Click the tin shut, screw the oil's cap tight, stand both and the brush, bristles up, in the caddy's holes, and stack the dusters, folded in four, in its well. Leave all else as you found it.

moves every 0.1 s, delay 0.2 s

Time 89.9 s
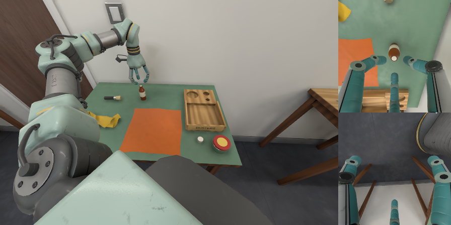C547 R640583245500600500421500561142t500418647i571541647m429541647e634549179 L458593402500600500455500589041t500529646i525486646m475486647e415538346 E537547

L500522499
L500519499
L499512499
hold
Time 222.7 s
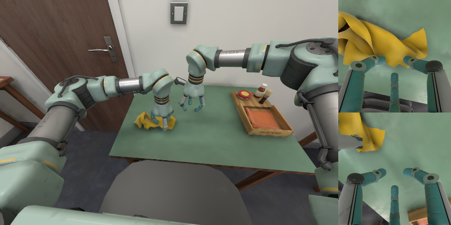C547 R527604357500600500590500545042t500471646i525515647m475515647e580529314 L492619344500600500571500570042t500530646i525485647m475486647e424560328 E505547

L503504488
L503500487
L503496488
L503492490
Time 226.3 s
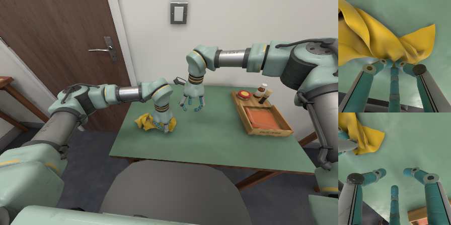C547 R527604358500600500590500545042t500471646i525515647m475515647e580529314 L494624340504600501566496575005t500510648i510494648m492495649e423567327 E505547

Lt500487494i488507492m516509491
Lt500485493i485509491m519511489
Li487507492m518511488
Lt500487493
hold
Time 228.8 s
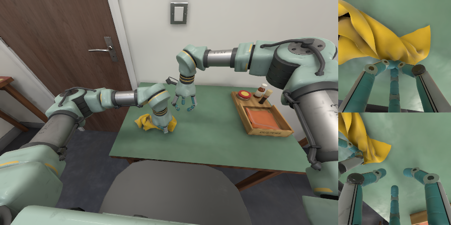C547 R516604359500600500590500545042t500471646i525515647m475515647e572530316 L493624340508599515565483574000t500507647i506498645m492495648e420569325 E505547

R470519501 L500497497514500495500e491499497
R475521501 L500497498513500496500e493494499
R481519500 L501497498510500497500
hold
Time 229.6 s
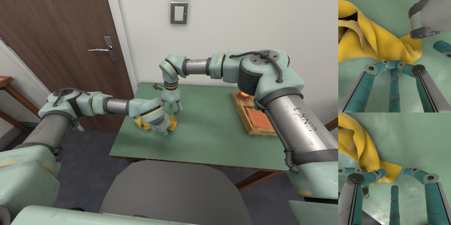C547 R502612360500600500590500545042t500471646i525515647m475515647e557537319 L494622340516591538563461567000t500507647i506498645m492495648e415568324 E505547

hold
hold
hold
R502498499
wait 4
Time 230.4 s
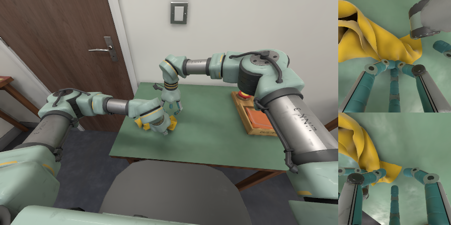C547 R502612360500600500590500545042t500471646i525515647m475515647e557537319 L494622340516591538563461567000t500507647i506498645m492495648e415568324 E505547

R503506498500498500500
R504515497501496500500
R506524496501494500500
R506527496501494500500
R504526496
R502521498
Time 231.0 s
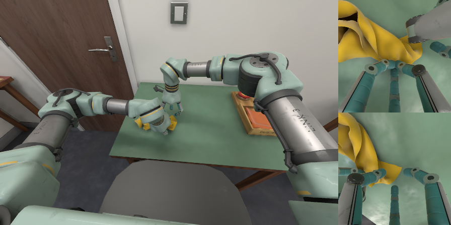C547 R503616360500600500588500547042t500471646i525515647m475515647e558539319 L494622340516591538563461567000t500507647i506498645m492495648e415568324 E505547

R501514498500499500500
hold
hold
hold
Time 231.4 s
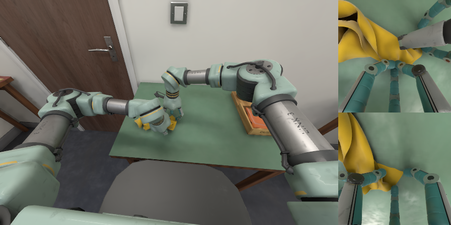C547 R504624359500600500586500550042t500471646i525515647m475515647e559543320 L494622340516591538563461567000t500507647i506498645m492495648e415568324 E505547

hold
Rt500503500i496497499m503498500
Rt500504500m504498500
Rt500504500i495497500m504498500
Rt500504500i496498500m504498500
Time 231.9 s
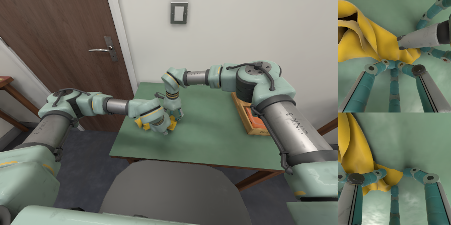C547 R504624359500600500586500551039t500473646i524514647m476514646e559544320 L494622340516591538563461567000t500507647i506498645m492495648e415568324 E505547

Rt500504500i496498500m503498500
Rt500504500i496498500m503498500
Rt500504500i496498500m503498500
Rt500504500i496498500m503498500
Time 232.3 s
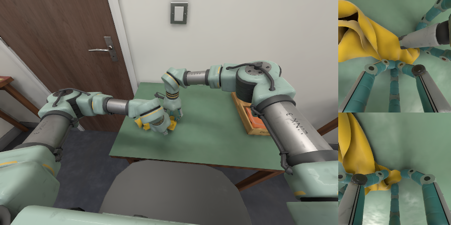C547 R504624359500600500586500551029t500478646i519511646m481512646e559544320 L494622340516591538563461567000t500507647i506498645m492495648e415568324 E505547

Rt500504500i496498500m503498500
Rt500504500i496498500m503498500
Rt500504500i496498500m503498500
Rt500504501i496497500m503498501
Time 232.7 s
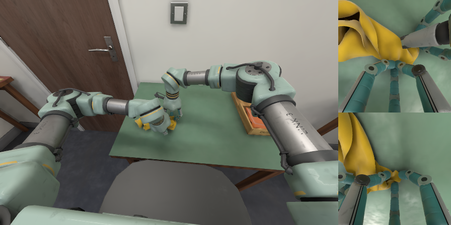C547 R504624359500600500586500551019t500483646i515509647m484509646e559544320 L494622340516591538563461567000t500507647i506498645m492495648e415568324 E505547

R501499499t500504501i496497500m503498501
Rt500504500i496497500m504498500
Rt500505500i495497500m505497500
Rt500505500i494498500m505497500
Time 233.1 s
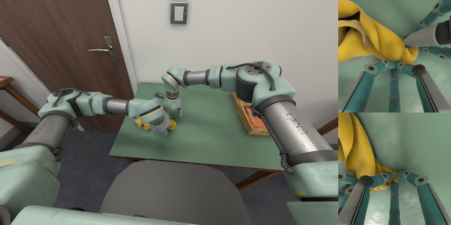C547 R504624359500600500586500551011t500488647i511506647m487507647e559544320 L494622340516591538563461567000t500507647i506498645m492495648e415568324 E505547

Rt500505500i494497499m504497500
Rt500506500i494497499m505497500
Rt500505499i493496499m506496499
Rt500501499m502498499
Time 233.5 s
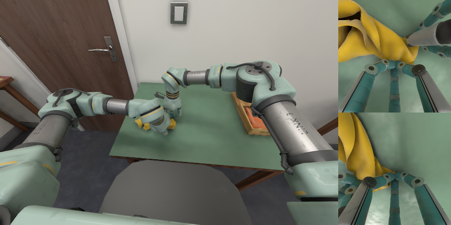C547 R504624359500600500586500551003t500491648i508504648m491506648e559544320 L494622340516591538563461567000t500507647i506498645m492495648e415568324 E505547

Rt500507497i492496496m507495496
Rt500511495i487493492m513493493
Rt500515492i483491488m518490489
Rt500515492i482491488
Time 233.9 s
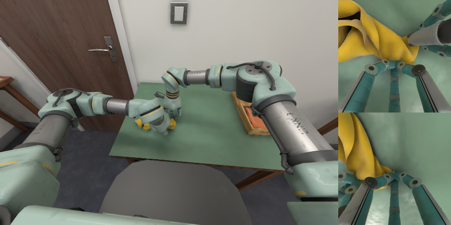C547 R504624359500600501586500551001t500492648i507503649m490505648e559544320 L494622340516591538563461567000t500507647i506498645m492495648e415568324 E505547

Rm518490489
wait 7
R501500499
hold
hold
hold
R500499498
hold
R500498498 L500498499
R501493499 L500492498
R501487499 L500486498
R501483499 L501482499
R500483499 L501482499
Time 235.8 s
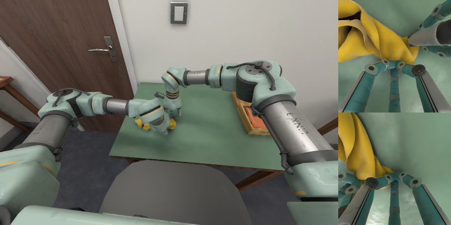C547 R504624359500600500586500551000t500494647i507502648m491505648e559543320 L494622340516591538563461567000t500507647i506498645m492495648e415568324 E505547

R500487499 L501486499
hold
hold
hold
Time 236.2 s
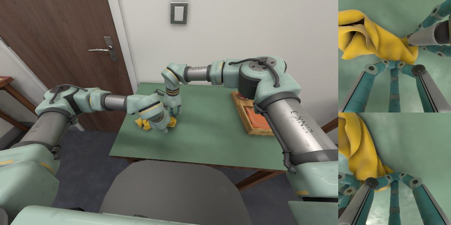C547 R504619359500600500586500551000t500494647i507502648m491505648e559540320 L494617340516591538563461567000t500507647i506498645m492495648e415565325 E505547

hold
hold
R501493498 L491492495
R501487498 L480486490t500496496i495501496m510506492
R500482498 L467478486t500511499i508493500m495497497
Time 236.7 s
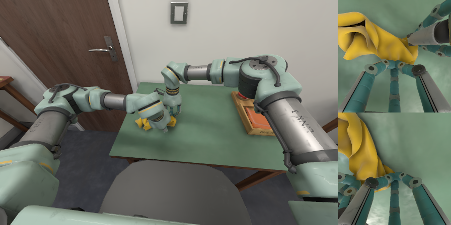C547 R504618359500600500586500551000t500494647i507502648m491505648e559540319 L494616340516591538563461567000t500507647i506498645m492495648e415564325 E505547

R499479497 L457473483498500501500t500517500i518488502m484491499
R498477497 L450471487494500503500t500518501i520487503m482490500
R498476497 L444471492489500505500t500514501i514491502
R497475497 L441472499484500507500i506496500m493497500
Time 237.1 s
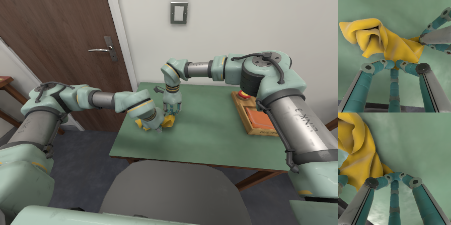C547 R504614359500600500586500551000t500494647i507502648m491505648e559537319 L485611336516591538563461567012t500515646i512494645m489493646e407560322 E505547

R497475496 L439473504481500508500m498499500
R497475496 L439475507479500508500
R497476495 L441476508479500508500
R497479496 L449479507482500507500
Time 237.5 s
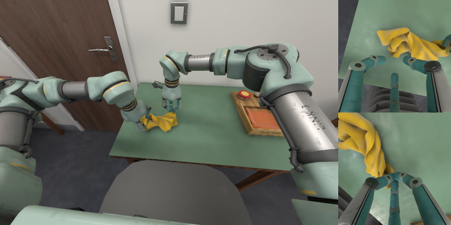C547 R503607358500600501586500551000t500494647i507502648m491505648e559532318 L467603335510596525565475572042t500529647i525485646m474485647e393553314 E505547

R497482496 L461483505485500506500
R499488497 L476489502
R500492498
hold
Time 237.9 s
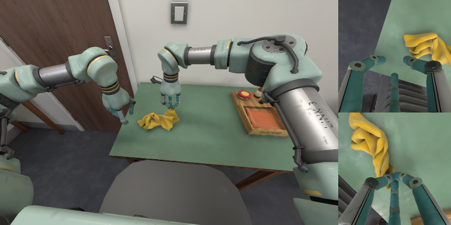C547 R502601357500600500586500551000t500494647i507502648m491505648e559528317 L450597337502600504566495575043t500529647i525485646m475485647e385546308 E505547

L499498500
hold
hold
hold
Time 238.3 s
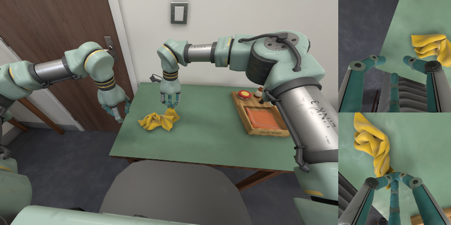C547 R501599357500600500586500551000t500494647i507502648m491505648e558527317 L447596338500600500566500575043t500529647i525485646m475485647e384544307 E505547

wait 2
R498489497
R495478496
R491463494 L501498498
R489454492
R487447492
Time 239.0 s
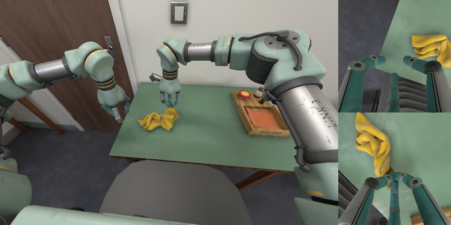C547 R501597357500600500586500551000t500494647i507502648m491505648e558526317 L447596338500600500566500575043t500529647i525485646m475485647e384544307 E505547

R487445491
R487444491
R487444491
R489443492
